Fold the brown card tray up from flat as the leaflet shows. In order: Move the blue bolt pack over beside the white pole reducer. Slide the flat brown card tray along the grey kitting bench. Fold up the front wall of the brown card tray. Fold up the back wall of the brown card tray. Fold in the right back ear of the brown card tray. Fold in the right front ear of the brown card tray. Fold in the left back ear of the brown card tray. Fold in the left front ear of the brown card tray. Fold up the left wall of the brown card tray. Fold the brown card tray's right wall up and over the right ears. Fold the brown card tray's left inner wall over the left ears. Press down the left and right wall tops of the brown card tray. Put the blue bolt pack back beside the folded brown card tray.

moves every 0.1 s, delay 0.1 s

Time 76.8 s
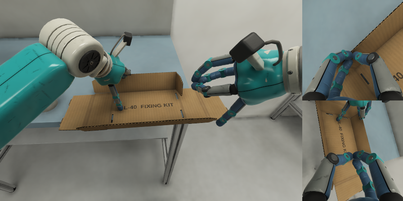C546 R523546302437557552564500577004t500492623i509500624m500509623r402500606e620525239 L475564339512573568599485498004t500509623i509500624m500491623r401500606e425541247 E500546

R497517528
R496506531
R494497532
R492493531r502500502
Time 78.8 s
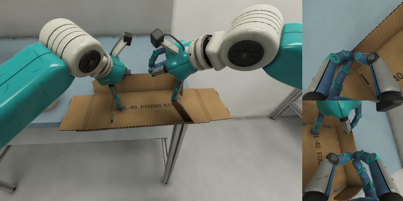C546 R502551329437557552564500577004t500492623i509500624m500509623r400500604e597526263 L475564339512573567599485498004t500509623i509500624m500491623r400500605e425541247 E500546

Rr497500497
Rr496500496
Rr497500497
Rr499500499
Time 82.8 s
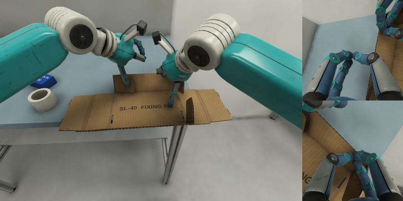C546 R511565341476574563597515520003t500492623i509500624m500508623r401500606e577535258 L491553351553557563577499436005t500509623i509500624m500491623r400500605e417532262 E500546

hold
L499499501
hold
L500499502
Le498497503
hold
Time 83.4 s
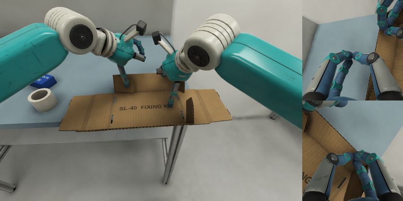C546 R511565341476574563597515520003t500492623i509500624m500508623r401500606e577535258 L491554351553557563577499436005t500509623i509500624m500491623r400500605e417532262 E500546

L500498500
L499496489
L496492470
L490489458
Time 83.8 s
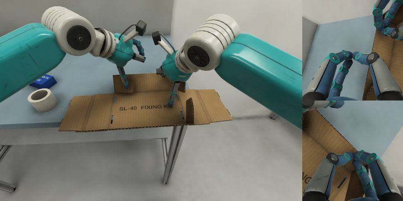C546 R511566341476574563597515520003t500492623i509500624m500508623r401500606e577535258 L490553347553557563577499436005t500509623i509500624m500491623r401500606e416532261 E500546

L483486457
L478484460
L477481463e473503475
L478480463e473500476
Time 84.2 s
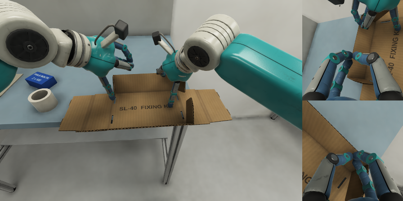C546 R511565341476574563597515520003t500492623i509500624m500508623r401500606e577535258 L481546327553557563577500436005t500509623i509500624m500491623r401500606e404537245 E500546

L478482461
L481486459
L486491457
L491501458
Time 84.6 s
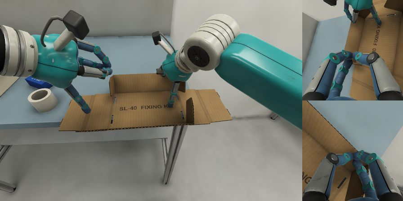C546 R511566341476574563597515520003t500492623i509500624m500508623r401500606e577535258 L474540311553557563577500436005t500509623i509500624m500491623r401500606e396538235 E500546

L495515464
L498524481e495500472
L499528505e497499493
L499523523e500499511
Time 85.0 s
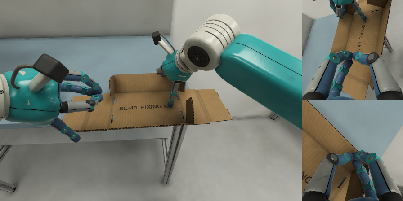C546 R511565341476574563597515520003t500492623i509500624m500508623r402500607e577535259 L472548299553557563577500436005t500509623i509500624m500491623r401500606e393538219 E500546

L498512531e501498522
L498501533e501497528
L500494533e503497530
L506493531e508498530
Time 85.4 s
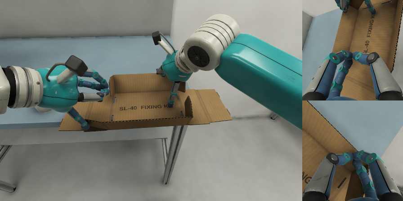C546 R511565341476574563597515520003t500492623i509500624m500508623r402500606e577535258 L471552314553557563577499436005t500509623i509500624m500491623r401500605e393537230 E500546

L514494527e514500528
L522495519e520503523
L529495510e525506516
L532497501e527507509
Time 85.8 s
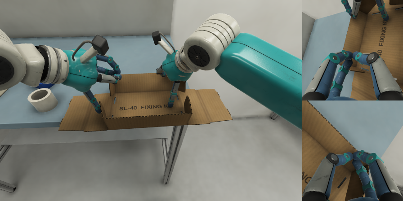C546 R511565341476574563597515520003t500492623i509500624m500508623r401500606e577535258 L478550322553557563577499436005t500509623i509500624m500491623r400500605e399537239 E500546

L532500493
L528503486
L524508481
L516508484
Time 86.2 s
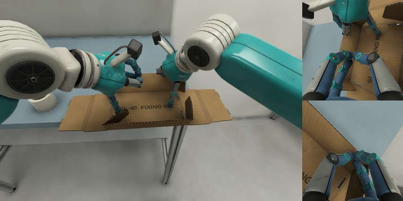C546 R511565341476574563597515520003t500492623i509500624m500508623r401500606e577535258 L491552318553557563577500436005t500509623i509500624m500491623r401500605e410541240 E500546

L507504492
L499498507
L493494525
L487492536e491488529
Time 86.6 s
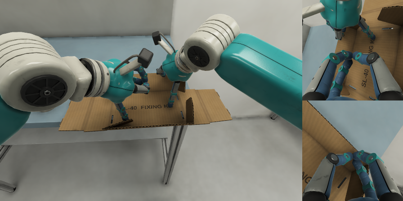C546 R511565341476574563597515520003t500492623i509500624m500508623r401500606e577535258 L493553318553557563577500436005t500509623i509500624m500491623r401500606e413543237 E500546

L481491538
L483492528
L492495512
hold
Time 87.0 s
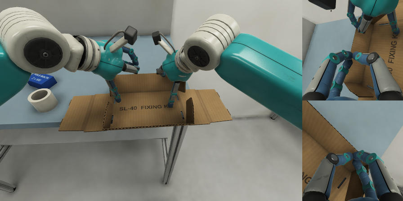C546 R511566341476574563597515520003t500492623i509500624m500508623r401500606e577535258 L487550331553557563577499436005t500509623i509500624m500491623r401500606e409537248 E500546

hold
hold
hold
hold
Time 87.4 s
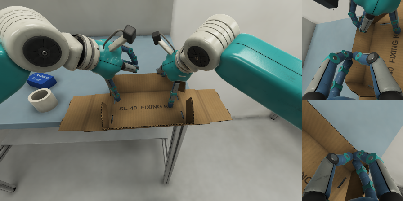C546 R511566341476574563597515520003t500492623i509500624m500508623r401500606e577535258 L487550331553557563577499436005t500509623i509500624m500491623r401500606e409537248 E500546

hold
L497490494504505505500
L494481488507510509500
L493481485508512510500
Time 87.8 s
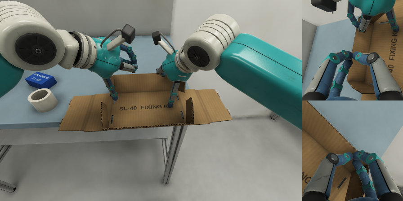C546 R511566341476574563597515520003t500492623i509500624m500508623r401500606e577535258 L486546329553557562572508431005t500509623i509500624m500491623r401500606e405536250 E500546

L493487483509512510500
L492492480509512510500
L491496477509511510500
L490499472509511510500e474491490
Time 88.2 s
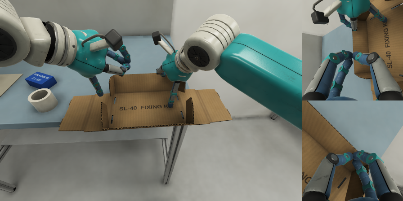C546 R511566341476574563597515520003t500492623i509500624m500508623r401500606e577535258 L483543321555557560557526422005t500509623i509500624m500491623r401500606e398533249 E500546

L489501468509512509500e473491486
L489502466509512509500e475492482
L489503465509512510500e476491481
L490504467509512510500e477490482
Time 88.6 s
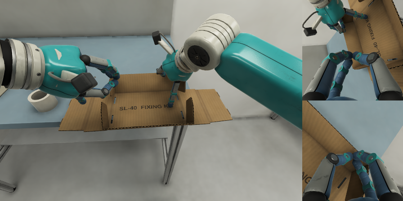C546 R511565341476574563597515520003t500492623i509500624m500508623r401500606e577535258 L478544307557557559538545419005t500509623i509500624m500491623r401500606e387529243 E500546

L490506470509512509500e479489482
L488511472509511509500e479489481
L487517473509511509500
L487524474509512509500
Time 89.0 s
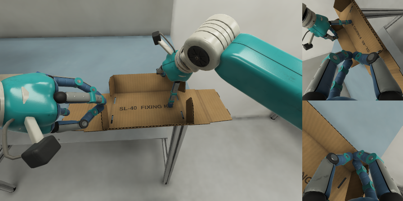C546 R511565341476574563597515520003t500492623i509500624m500508623r401500606e577535258 L473548293559558557516560422005t500509623i509500624m500491623r401500606e377524235 E500546

L487529476510512509500
L488533478510512509500
L489536481510512509500
L492536485510511509500
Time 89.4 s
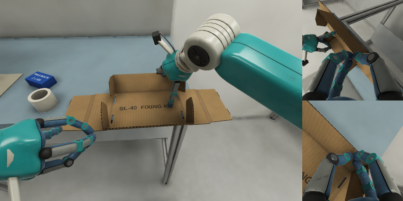C546 R511565341476574563597515520003t500492623i509500624m500508623r401500606e577535258 L468562283561557555493572431005t500509623i509500624m500491623r401500606e371520225 E500546

L494535488510511509500
L495534491509512509500
L495532496509511508500
L497519507506506505500
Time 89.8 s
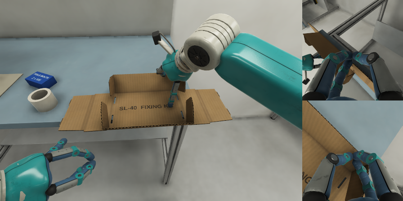C546 R511565341476574563597515520003t500492623i509500624m500508623r401500606e577535258 L465580278563557553470580448005t500509623i509500624m500491623r401500606e371522219 E500546

L498505516
L498499522
L498495521499500500500
L500479514499501500500e492485523
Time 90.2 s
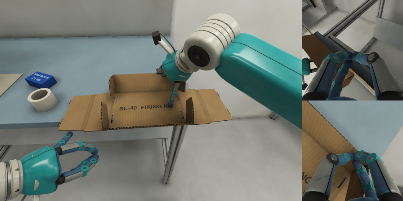C546 R511565341476574563597515520003t500492623i509500624m500508623r401500606e577535258 L464581285563558553468581450005t500509623i509500624m500491623r401500606e372522224 E500546

L502462507498500499500e487479522
L509455507495496496500
L515455510491492492500
L519461513490489492500
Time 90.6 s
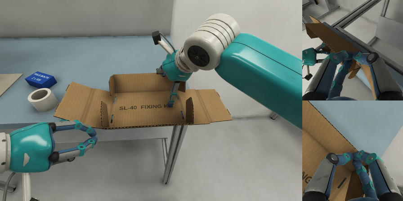C546 R511565341476574563597515520003t500492623i509500624m500508623r402500606e577535258 L467566289563558551474579444005t500509623i509500624m500491623r402500607e369516233 E500546

L520468514492486493500
L519474515493485493500
L517479516493484493500e524520508
L516481517494484494500
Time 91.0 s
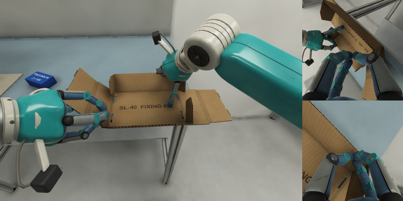C546 R511565341476574563597515520003t500492623i509500624m500508623r402500606e577535258 L475553295559558557497572430005t500509623i509500624m500491623r402500606e375521238 E500546

L516482517495485494500
L515484516495485493500
L514485517495484493500
L514486517495484493500
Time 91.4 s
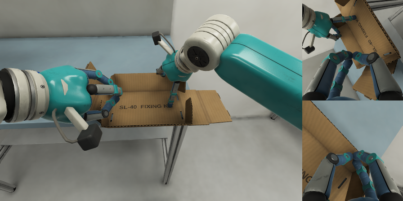C546 R511566341476574563597515520003t500492623i509500624m500508623r402500607e577535258 L481547302550557565522564427005t500509623i509500624m500491623r401500605e387530241 E500546

L514488516495485493500
L513489516495485493500
L511490515496485493500e531510506
L507494509498491495500e518505504
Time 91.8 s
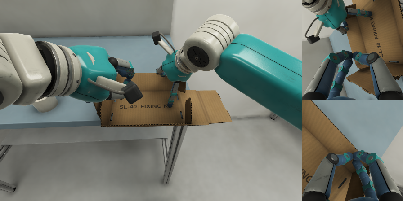C546 R511566341476574563597515520003t500492623i509500624m500508623r402500607e577535258 L486542309540558571547554430005t500509623i509500624m500491623r400500605e403538242 E500546

L500497503
L487494500
L478488500
L482478502
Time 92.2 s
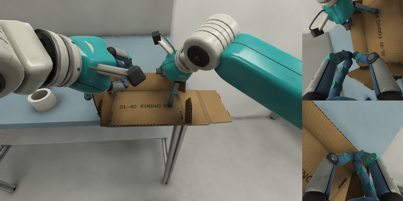C546 R511565341476574563597515520003t500492623i509500624m500508623r402500607e576535258 L484539310538557573552552432005t500509623i509500624m500491623r400500605e405539243 E500546

L492472505
L498481504
L500493502
hold
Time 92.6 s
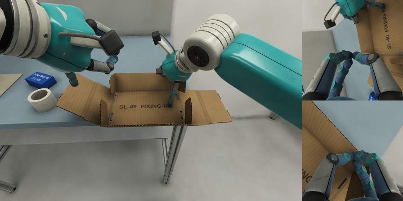C546 R511565341476574563597515520003t500492623i509500624m500508623r402500607e576535258 L480531311538557573552552432005t500509623i509500624m500491623r401500606e403536246 E500546

L500499500
R501506497504500500500 L499499501499499500500
R499488493509495498500 L496495509497494497500
R497467488514491496500e516501495 L492491517494489493500e510499509
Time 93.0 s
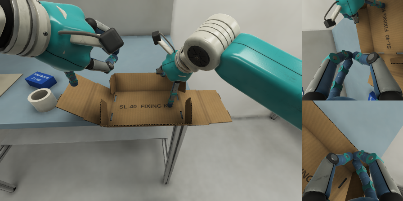C546 R511565340476574563597514521003t500492623i509500624m500508623r402500607e577535258 L480531312537558572553551432005t500509623i509500624m500491623r401500606e403536246 E500546

R497451485516489496500r500500499e520497499 L491491520492487492500e512499511
R500450481515488495500e521496500 L491493521492486492500e515499511
R506453478514489494500r499500499e525495498 L491495522492485493500
R510458478513490494500r497500497 L491496520493487494500
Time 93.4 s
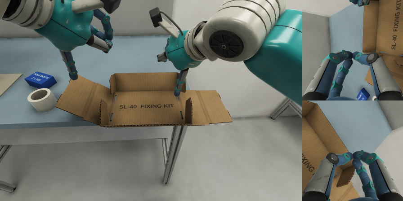C546 R511545333469560573592501539003t500492623i509500624m500508623r403500608e585534257 L475528321529563572572536440005t500509623i509500624m500491623r401500606e408536251 E500546

R508474486508494497500 L495498512496492496500
R502490495r498500498
hold
L499498499500500500500
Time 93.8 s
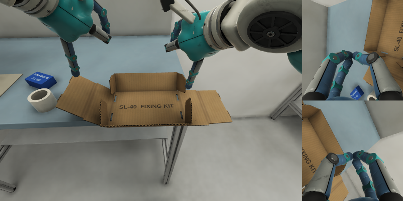C546 R513536328466554577589493545003t500492623i509500624m500508623r401500606e592533256 L473528326526565571579529446005t500509623i509500624m500491623r401500606e413536253 E500546

Rr500500499
R503498498501499499500t500491500i510500500m500511500r525500516 L499498501499499500500
R519497494503496494500t500477500i522500500m500523500r567500518 L496499509497494498500
R536497489505493489500t500474500i529500500m500530500r554500513e541487492 L494500519494488495500
